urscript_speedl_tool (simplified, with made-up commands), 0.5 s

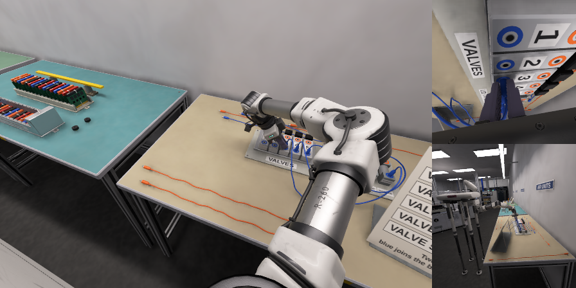R 268 524 554, 64 77 -9, 14 0 99, 10. Base. Camera 592, 0 69 73, 100 0 0

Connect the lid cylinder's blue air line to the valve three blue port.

speedl(in_tool([0.002, 0.000, 0.003, 0.00, 0.00, -0.01]), a=5)
rq_move(206)
set_base([0.000, 0.000, 0.000])
